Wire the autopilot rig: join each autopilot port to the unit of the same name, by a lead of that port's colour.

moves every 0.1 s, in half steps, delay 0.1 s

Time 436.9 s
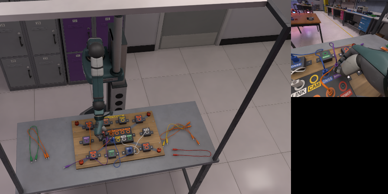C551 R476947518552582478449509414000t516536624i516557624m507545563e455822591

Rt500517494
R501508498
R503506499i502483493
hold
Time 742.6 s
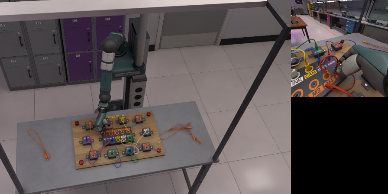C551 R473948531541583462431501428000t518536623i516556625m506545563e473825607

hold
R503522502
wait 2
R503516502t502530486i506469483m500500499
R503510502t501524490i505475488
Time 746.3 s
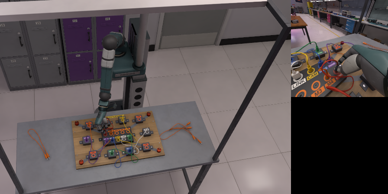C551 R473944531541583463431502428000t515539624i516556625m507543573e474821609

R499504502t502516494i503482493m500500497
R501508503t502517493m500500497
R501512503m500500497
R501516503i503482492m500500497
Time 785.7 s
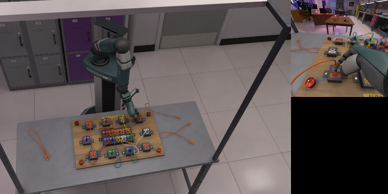C551 R528947567559581503495507400000t515538624i516557625m507545563e492817600

hold
R500512500
R500512500
hold
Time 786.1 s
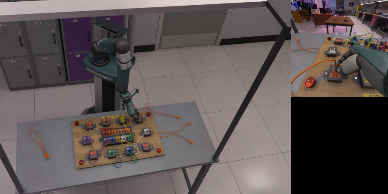C551 R528947567559581503495507400000t516538624i516557625m507545563e492817600

hold
R500512500502500501500
R499512502
R499514502
hold
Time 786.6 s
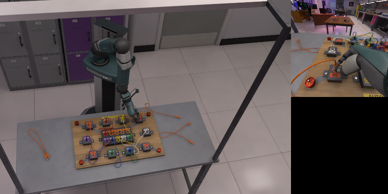C551 R528947567559581503495507400000t516538624i516557625m507545563e492817600

R500514500
hold
hold
hold
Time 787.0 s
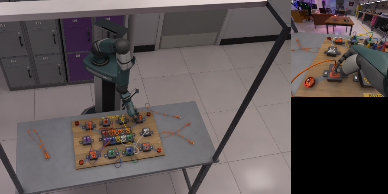C551 R528948567559581503495507400000t516538624i516557625m507545563e492817599

hold
R500504500t501512496i502488496
R501498498t500504499i500496499
Rt500499500i500501500
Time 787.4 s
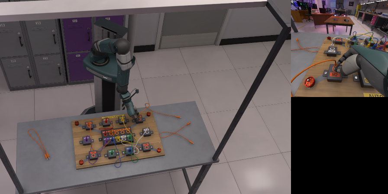C551 R528948567559581503495507400000t516538624i516557625m507545563e492817600

R500500500t501497500i500503500
Rt501495500i500505500m500500501
Rt500494500i499506500m500498504
Ri499504500m500499507
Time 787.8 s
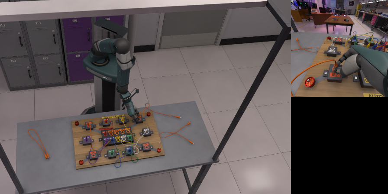C551 R528948567558581503495508400003t516534624i516560625m507545563e492817600

Rm500500505
Rm500500503
R504498500m500500502
R507498500t500505500i501495500m500500505
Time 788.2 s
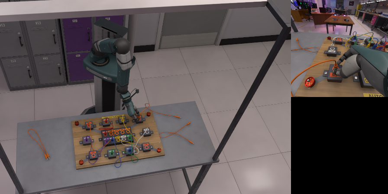C551 R528948567558581503495508400009t515530624i515564625m507543569e492817600

Rt500504500
Rt500504500
Rt500504500i500495500
hold
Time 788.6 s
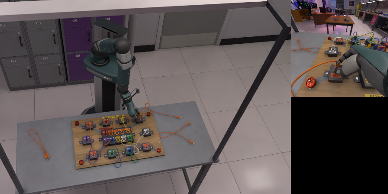C551 R529947567559581503495508400003t515534624i516560625m507543574e492817600

Rt500499500i500499500
Rt500504499i501495498
Rt501509497i502490496m500500497
Rt501513496i502487495
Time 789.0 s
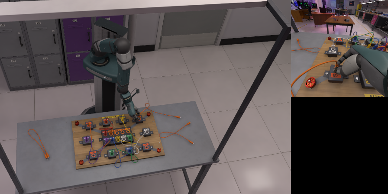C551 R529947567559581503495508400002t515534624i516559626m507544574e492817600

Rt501512496m500500497
Rt501512496m500500497
Rm500500497
Rm500500497
Rt501514495i502486495m500500497
R501502503t502518493i503483493m500500497
R501504503i503482493m500500497
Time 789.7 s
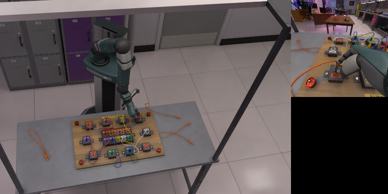C551 R529947567559581503495508400000t515536624i516558625m507544568e492817600

R499506502m500500497
R499508502500500500500m500500497
R501510503
R502510504500498500500m500501498
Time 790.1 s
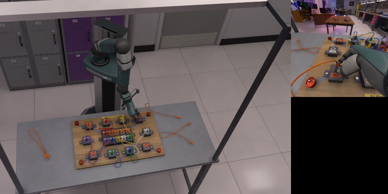C551 R529948567559581503495507400000t516536624i516558625m507544564e492817600

R501512505
R500514504
R496514502
hold
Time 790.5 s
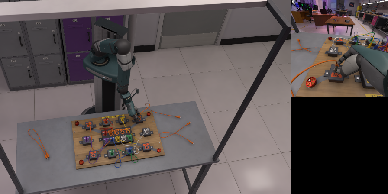C551 R529948567559581503496506400000t516537623i516558625m507545562e493818599

R499512502503500502500
R501512503
hold
hold
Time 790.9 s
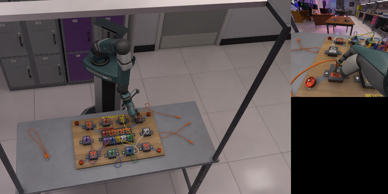C551 R529948567559581503495507400000t517537623i516558625m507545562e493818599

Rt501525489i505473487m500500501
R501514503t502528487i506471485
R502516504
Rt502528487
R501516505
R501518505
R500518504
R498518503
hold
R501516503
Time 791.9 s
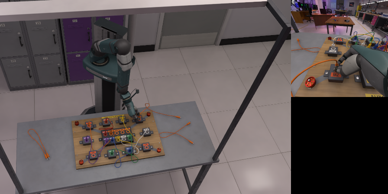C551 R529948567559581503495507400000t517537623i516557625m507545563e493818599

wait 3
R502518504
R503518502
hold
R503518499
hold
R502518501
R500518504
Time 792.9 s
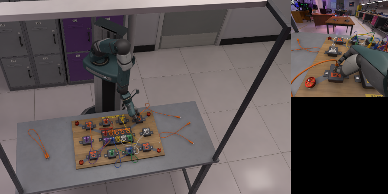C551 R529948567559581503495507400000t517537623i516557625m507545563e493818599

R499518509
hold
R499518509
R502518508
R501518505
R501518503
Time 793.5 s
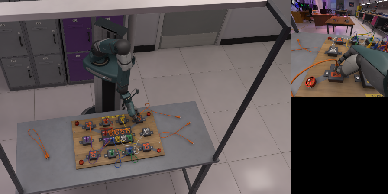C551 R529948567559580503495507400000t517538623i516558625m507545563e493818599

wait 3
R502520504
R503520502
R504520500
hold
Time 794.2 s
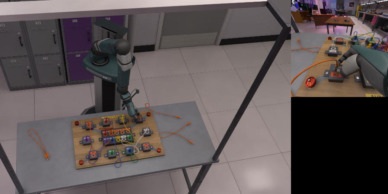C551 R529949567559580503495507400000t517537623i516557625m507545563e493819599

R503522499
R502522501
R500520504
R500520507
R501520510
hold
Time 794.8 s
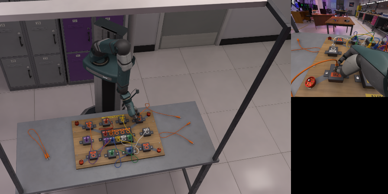C551 R529949567559580503495507400000t517537623i516557625m507545563e493819599

R502520508502498504500
R501520505
R501520503
R501520503503500502500
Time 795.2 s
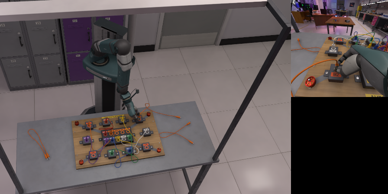C551 R529949567559581503496506400000t517537623i516558625m507545563e493819599

hold
hold
R502516504t502530485i506468483m500500499
R502510504t502524490i505475489
R503504502t500508497i501491497m499500500
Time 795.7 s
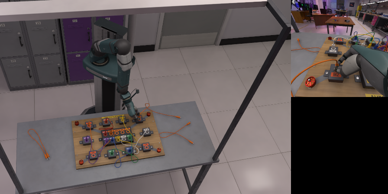C551 R529948567559581503496507400000t517537623i516558625m507545563e493818599

R503500502t500499500i500501500m500500501
Rt501497500i500503500
Rt501496500i500503500
hold
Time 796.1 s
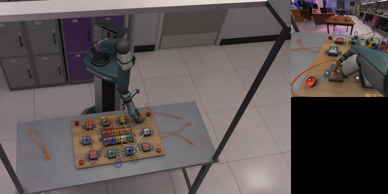C551 R529948567558581504496507400003t516535623i516561625m507545563e493817600

hold
R500500500
hold
R500498500
R498492499
R498486499t500499500m500500501
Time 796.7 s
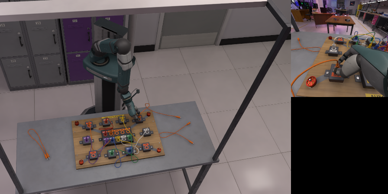C551 R529948567558581504496508400006t517533623i516562625m507545564e493817600

R498482499t500498501i500501500m500500503
R498482499t499497501m499499506
R498488499i500502500m499499504
R498496499500500500500m500497505
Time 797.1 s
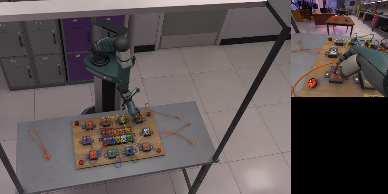C551 R529945567558581504496507400008t516531624i516563625m507545566e491814602

Ri499501500m500499504
R500502500t499504500i500496500m500500505
hold
hold
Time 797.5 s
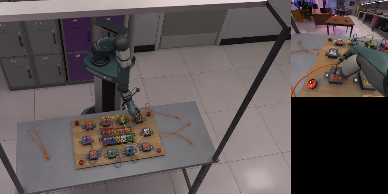C551 R529944567558581503496507400008t516530624i515564625m506543572e490814602

Rt500504500i500495500
hold
Rt500503500i500496500
Rt500504500i501495500
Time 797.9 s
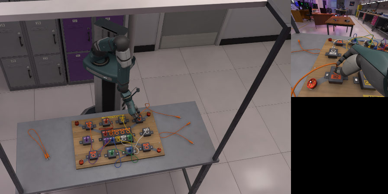C551 R529944567558581503496507400000t515535624i516558625m506543574e491814602

Ri501495500
Rt500504500i500500499
Rt500504499i501494498
Rt501509497i502489496m500500497
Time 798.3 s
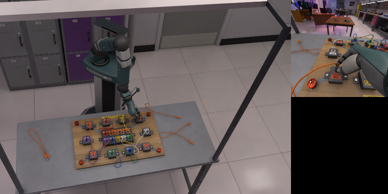C551 R529944567558581503496507400000t515537625i516556626m506543574e490814602

Rt501512496i502485496
Ri502486495m500500497
Rm500500497
Rt501512496m500500497
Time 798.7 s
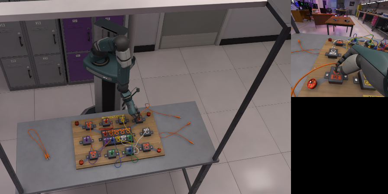C551 R529944567558581503496507400000t515538624i516554626m506543570e490814602

Rm500500497
hold
Rt501514495i503484494m500500497
R499504502t502518493i504481492m500500497
R501508503m500500497
R500512504t502519493m500501497
R500516504
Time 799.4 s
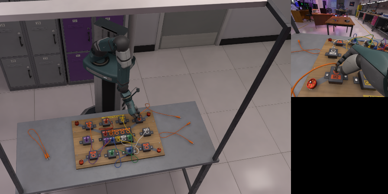C551 R529944567558581503496507400000t515539624i516554626m506544565e491814602

R499520502
R500520500
R502520501
R502520504
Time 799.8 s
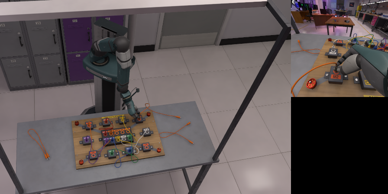C551 R529945567559581503496506400000t517538624i516554626m506545563e491815601

R500518507
R498518508
R497518505
R496518502
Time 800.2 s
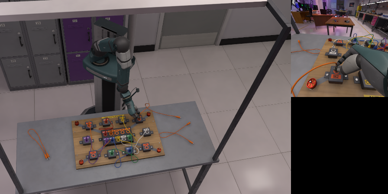C551 R529945567559581502496506400000t517539624i516554626m506545563e491815601

R499518502
R501518503
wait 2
R500522504
R500524504
